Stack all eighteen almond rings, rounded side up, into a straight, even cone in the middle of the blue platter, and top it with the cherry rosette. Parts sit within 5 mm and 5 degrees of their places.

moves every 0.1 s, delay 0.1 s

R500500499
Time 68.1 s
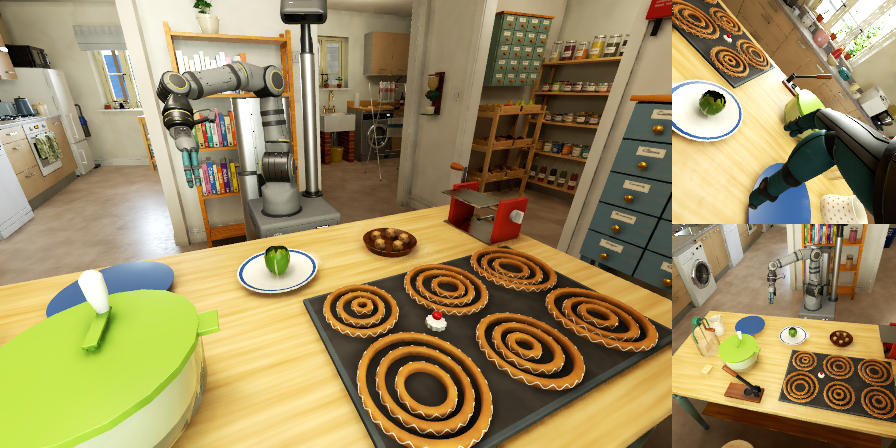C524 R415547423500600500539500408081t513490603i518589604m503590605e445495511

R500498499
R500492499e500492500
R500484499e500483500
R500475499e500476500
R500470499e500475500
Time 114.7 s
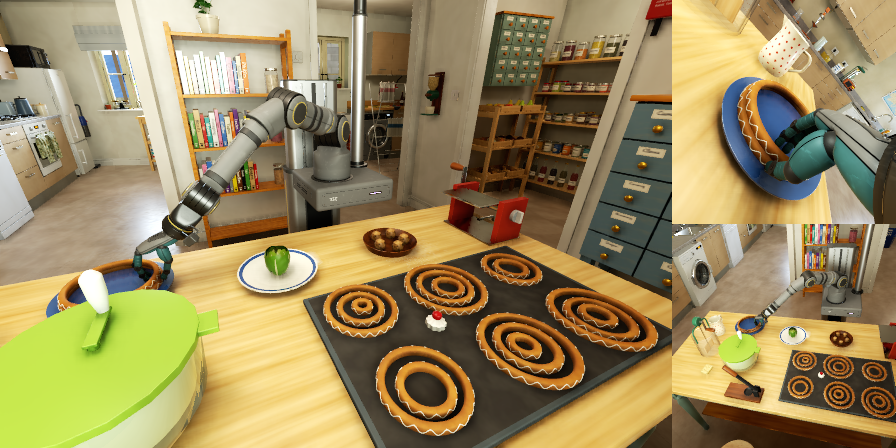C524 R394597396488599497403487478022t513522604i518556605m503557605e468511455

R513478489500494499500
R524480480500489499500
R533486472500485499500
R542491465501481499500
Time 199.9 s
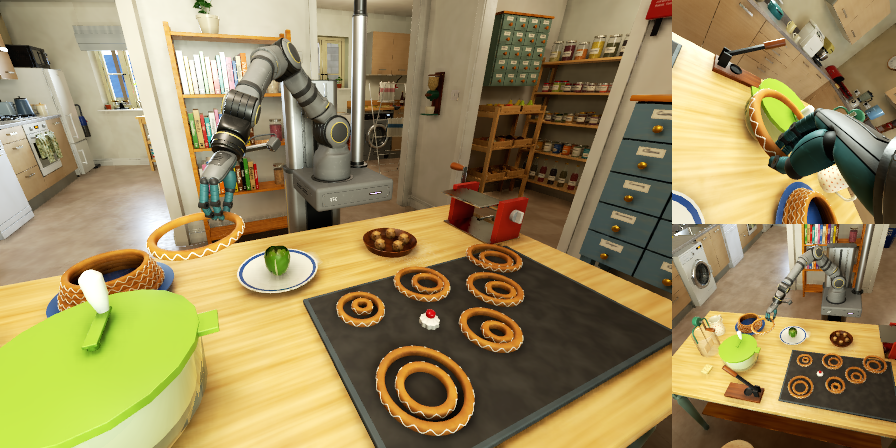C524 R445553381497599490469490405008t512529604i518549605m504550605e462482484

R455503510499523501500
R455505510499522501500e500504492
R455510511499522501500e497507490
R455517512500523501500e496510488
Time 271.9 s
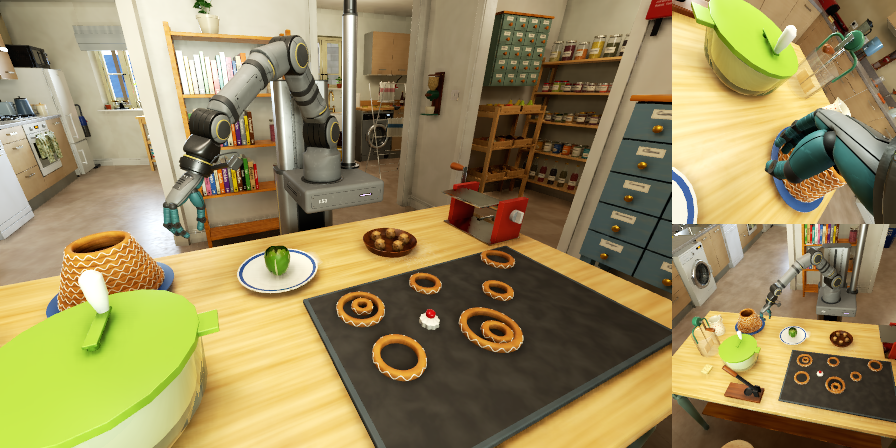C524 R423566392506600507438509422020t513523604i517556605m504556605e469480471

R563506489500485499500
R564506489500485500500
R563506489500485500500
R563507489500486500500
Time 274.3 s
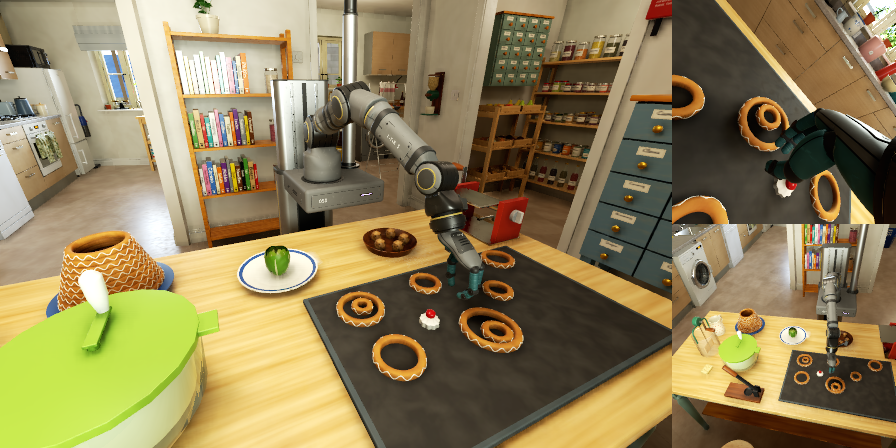C524 R560589370495599510542511410020t513523604i517556605m504556605e510510449

R509506498
hold
hold
R499500500499500500500
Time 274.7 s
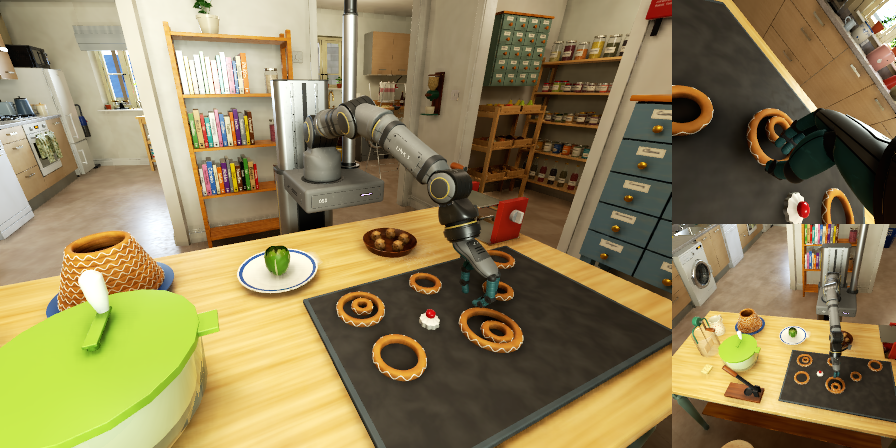C524 R565592369496599510546511412020t513523604i517556605m504556605e512517448

hold
hold
R498509501
R498518501
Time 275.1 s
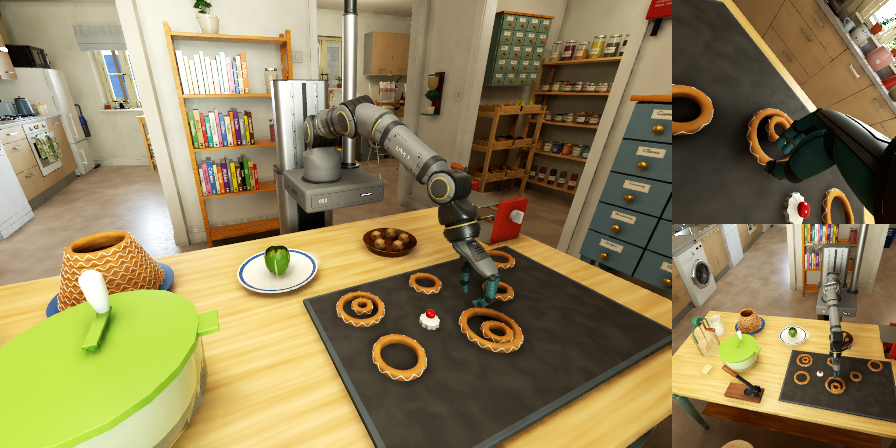C524 R565592369495599509546510412020t513523604i517556605m504556605e512516449

R498522501
R499518499
R499513499
R499509499
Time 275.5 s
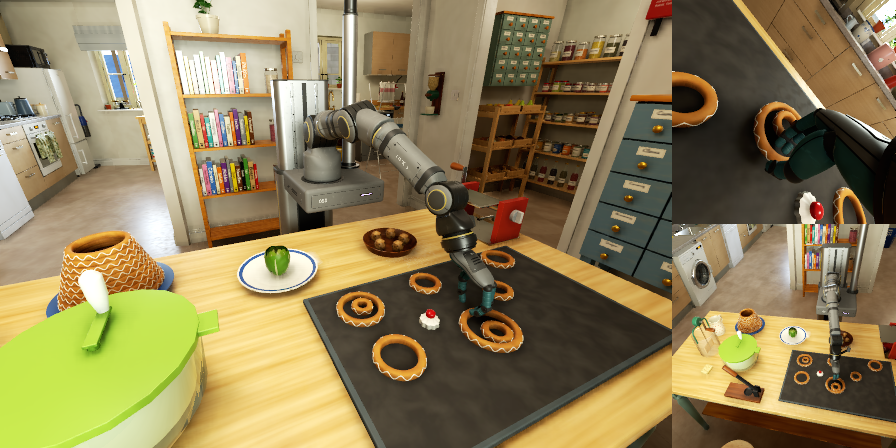C524 R565599369495599509546510412020t513523604i517556605m504556605e513520448

R500506500
R499505500
hold
R499502500
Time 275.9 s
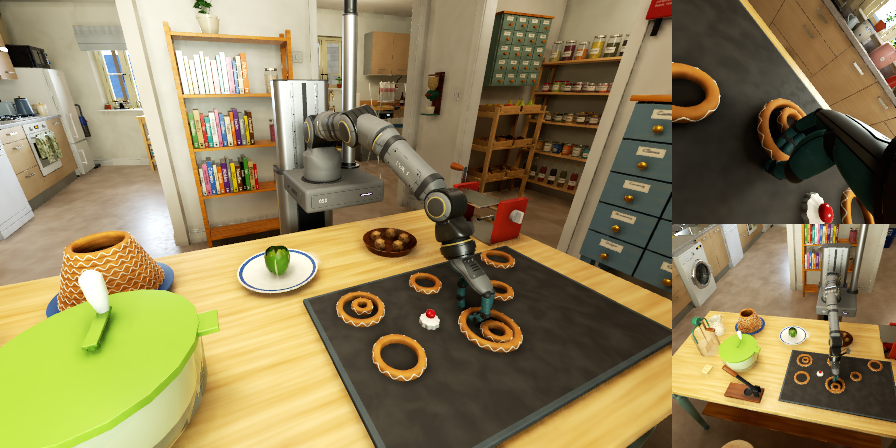C524 R565602369496600509546510412020t513523604i517556605m504556605e513522448

hold
Rt500505500i500495500m500495500
hold
Rm500495500
Rt500504500i500495500m500495500
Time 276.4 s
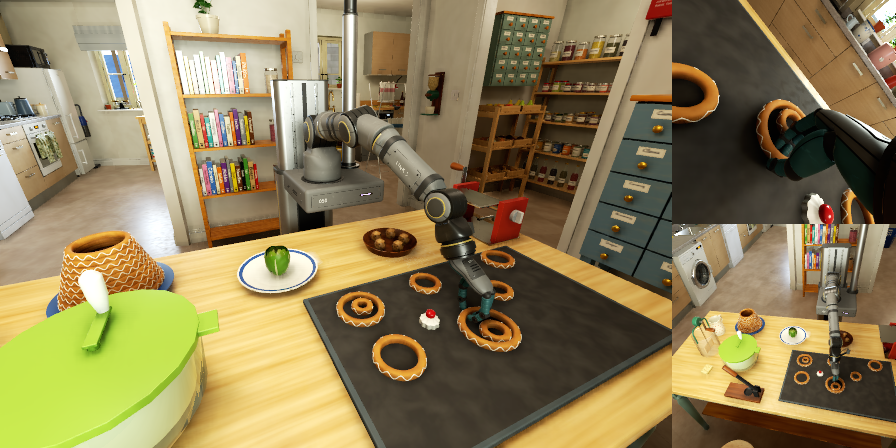C524 R565602369496600508546509412013t513527604i517552605m504552605e513522448

Rt500499500i500495500m500499500
Ri500494500
Rt500505499i500497499m500498499
Rt501513496i500495497m500496498
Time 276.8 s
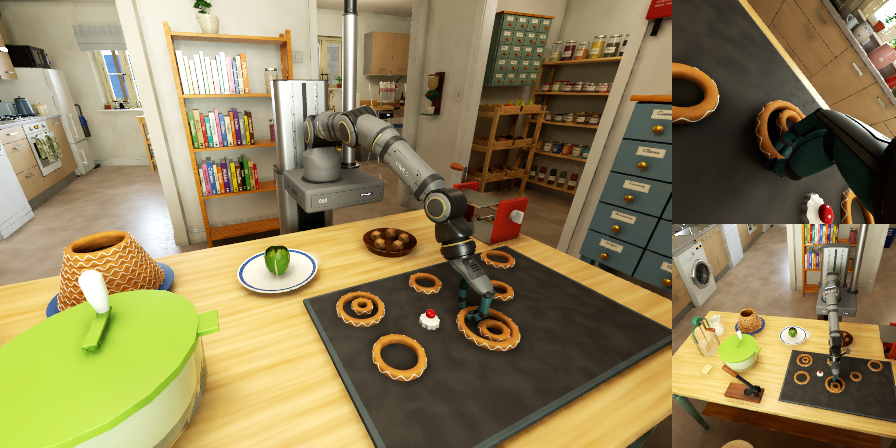C524 R565602369496600508546509412012t513525605i518549606m504551606e513522448

Rt502519494i500492496m500494498
Ri500491496
hold
Rt501516494
Rm500494497
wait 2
R499500502
R498499504
R496499509
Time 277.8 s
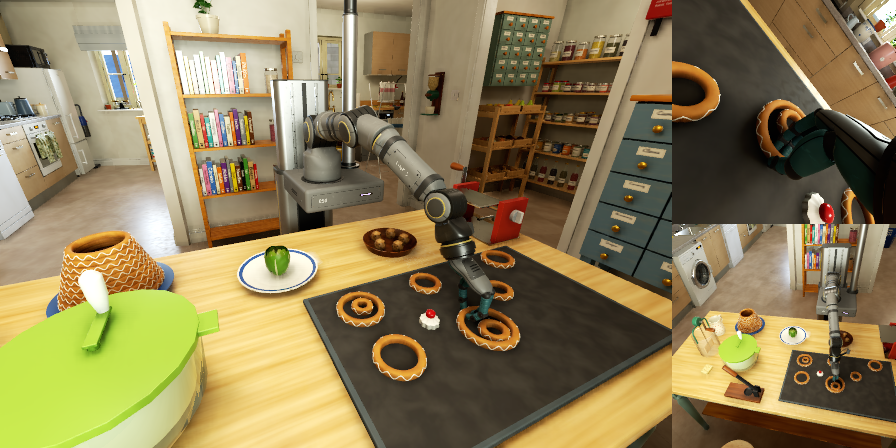C524 R565602369496600509546510412008t513528604i518549605m504550605e513522448

R494499513
R492499518
R491499520
R491499521
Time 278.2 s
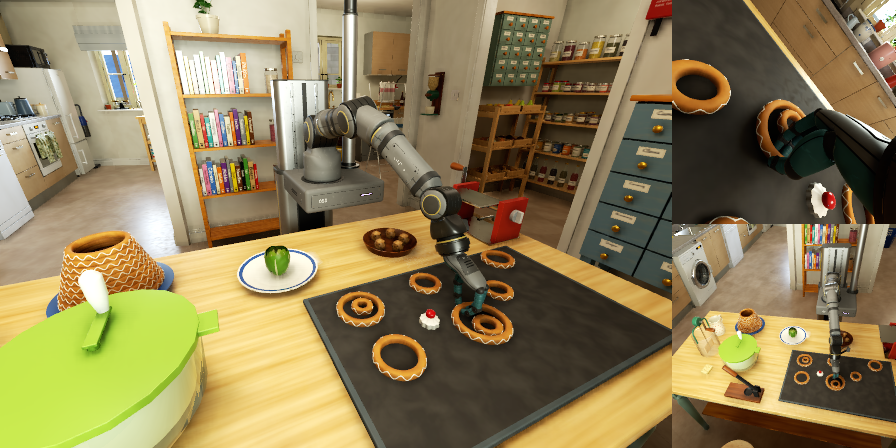C524 R563602373496600509546510412008t513529604i518549605m504550605e512515449

R492499518
R495497511
R498496504
hold
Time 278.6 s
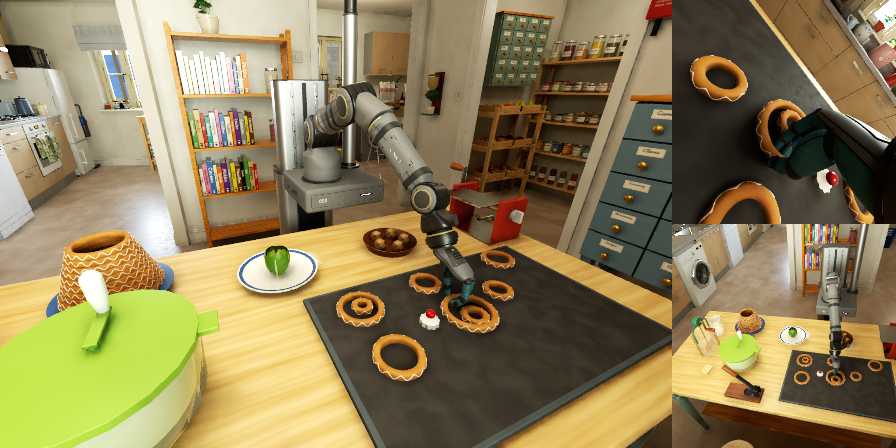C524 R560601380496600509546510412008t513529604i518549605m504550605e512508451

R500498499
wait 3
R499499500
hold
R499495500
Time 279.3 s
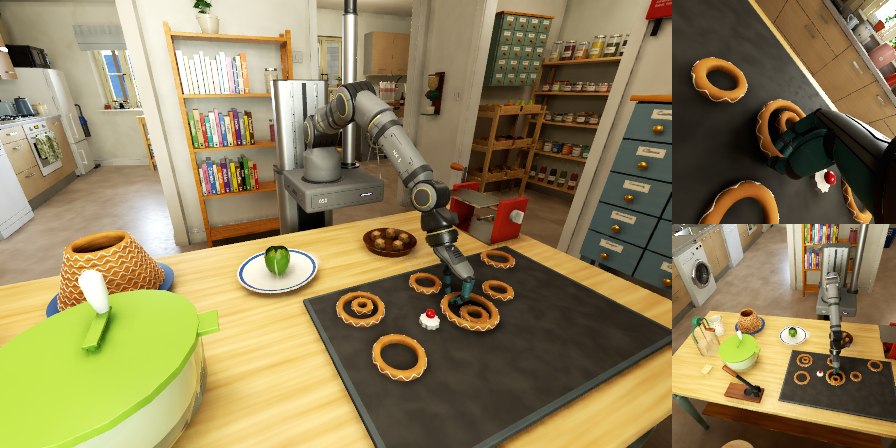C524 R560601380495600509546510412008t513529604i518549605m504550605e511507451

R499490500
R497482500
R494476500500501500500
R485470501500503500500
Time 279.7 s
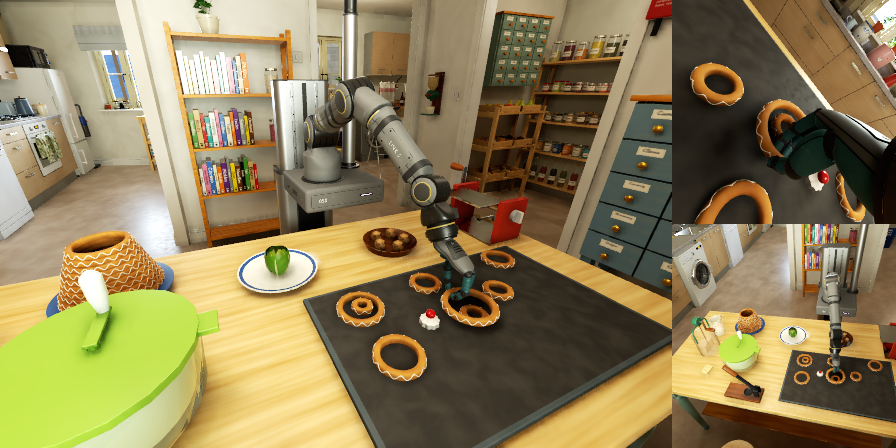C524 R560597380496600509546510412008t513529604i518549605m504550605e511505452

R475468503500506500500
R460471505500509500500
R448476506500512500500
R440480506501514500500
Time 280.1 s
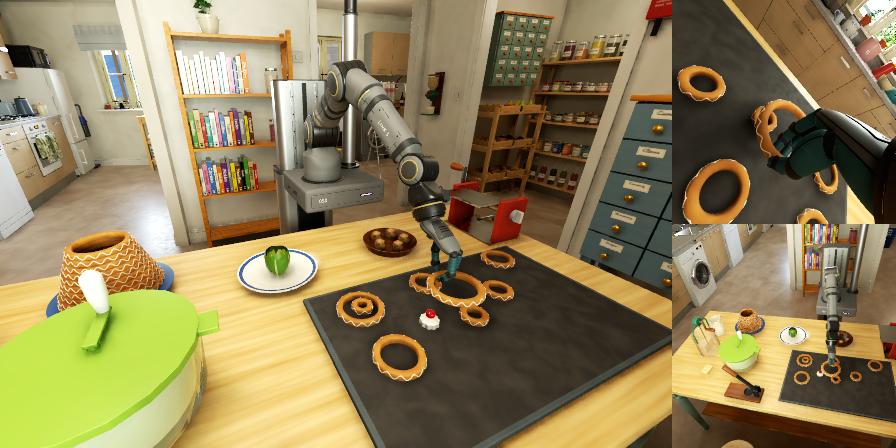C524 R552587381496600509540510409008t513529604i518549605m504550605e506496456

R436482507501515501500
R435483507501516501500
R435484507500516500500e477479518
R435485507500515500500
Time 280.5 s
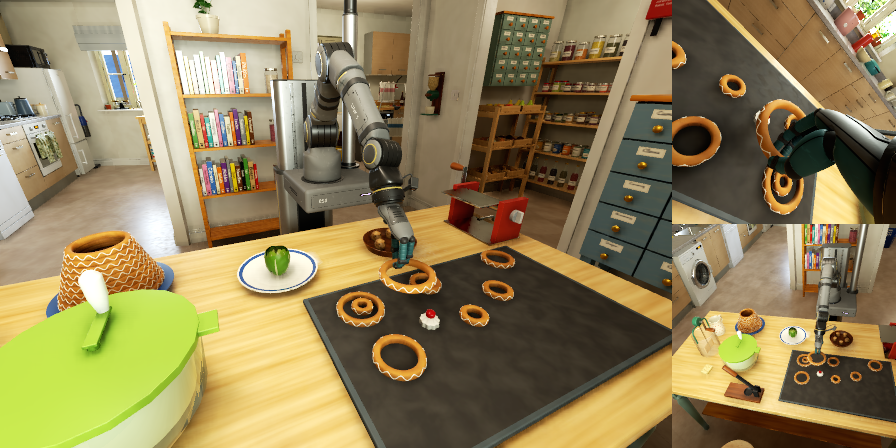C524 R527580383498600510521510403008t513529604i518549605m504550605e499485462

R435485507500515500500
R436486507501515501500
R436486507501516500500
R436487507500515500500t502515495i498490496
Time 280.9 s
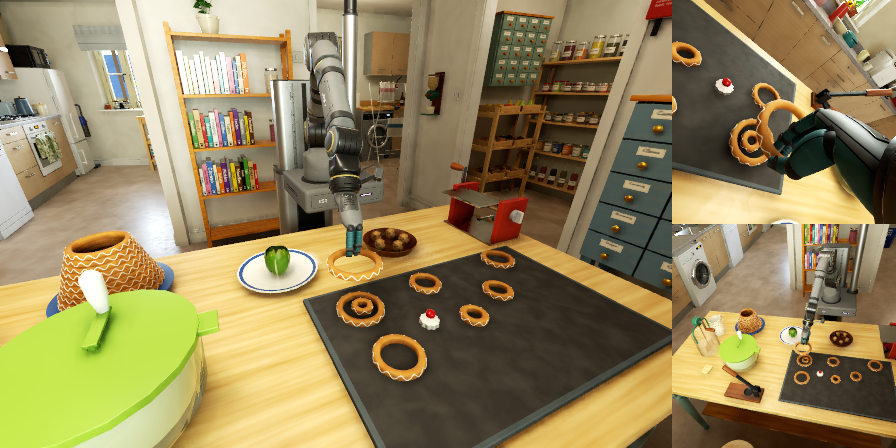C524 R507575385500600510504510401008t513529604i518549605m504550605e490479468

R435487507500516500500
R435488507500515501500
R435488507501516501500
R434488507501515500500
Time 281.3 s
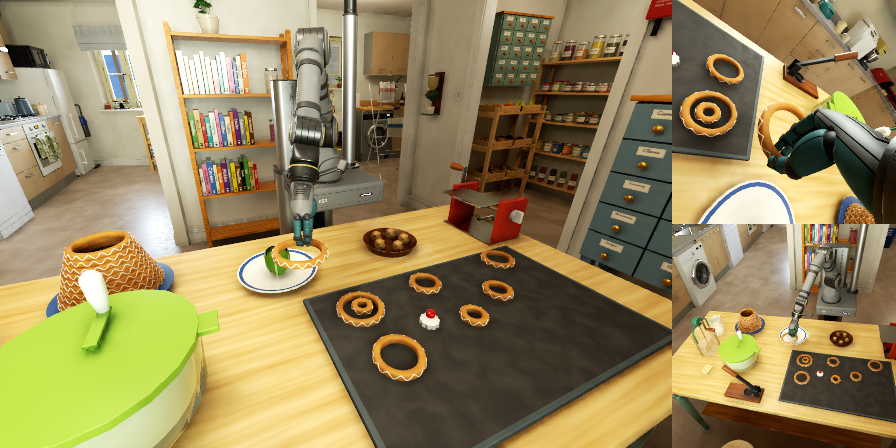C524 R481570388502600509483510402008t514529604i516549605m503549605e484476473

R435488507500515500500
R434489507500516500500
R435490507500516501500
R435491507500516501500
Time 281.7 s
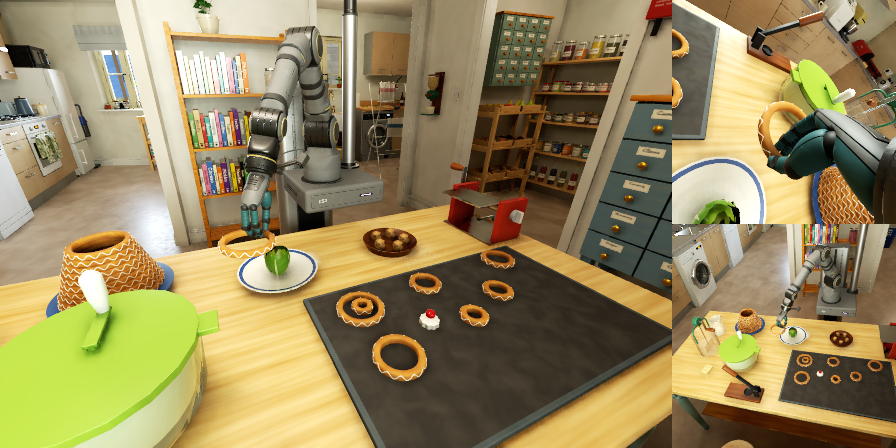C524 R460566390504599509466510406008t514529604i516549605m503549605e478475476

R435492507500515500500
R434492507500515500500
R434492507500515500500
R435493507500516501500
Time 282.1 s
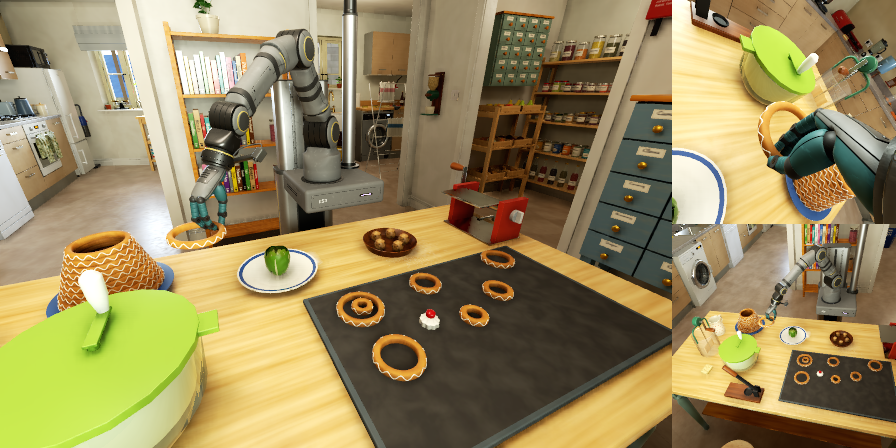C524 R436563392506599509449510415008t514529604i516549605m503549605e473477475

R435494508500516501500
R435495507500516501500t500515495i501491497
R435497508500516501500e474518491
R437499507500515501500
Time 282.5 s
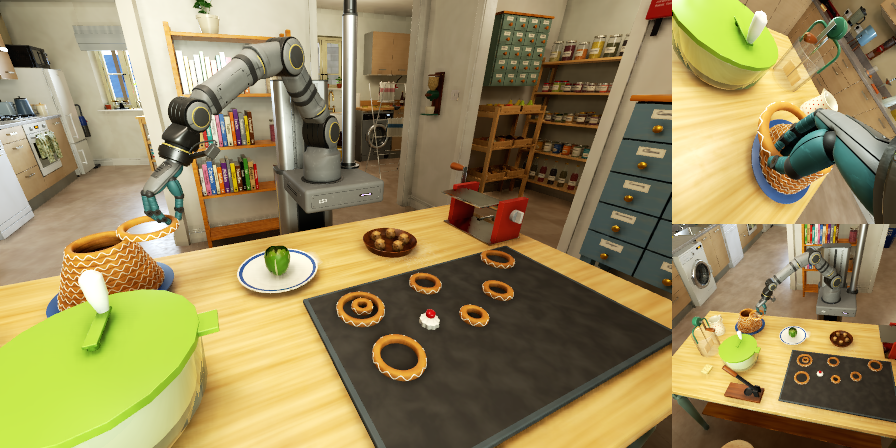C524 R409561395507599508431511428008t514529604i517549605m503549605e466481472

R440501507500514500500
R449502505499512500500
R458504505499510501500
R471505504500507501500
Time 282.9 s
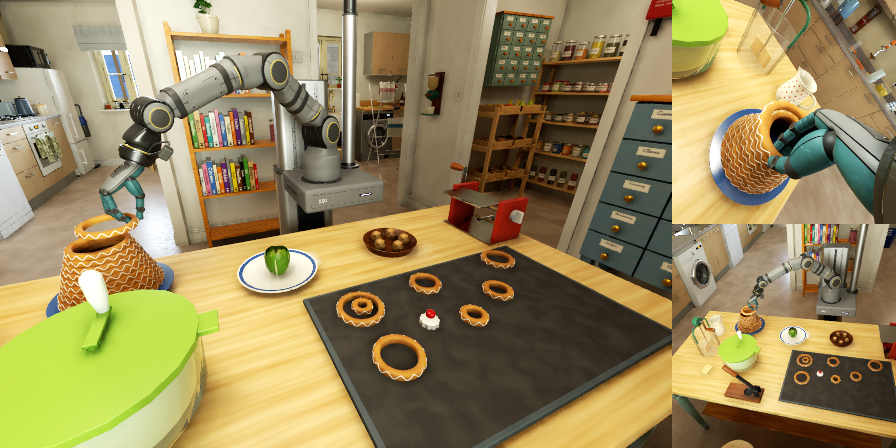C524 R389561397509599506420511441008t513529604i518549605m503549605e456490468

R481506502500505501500
hold
R497502500
hold
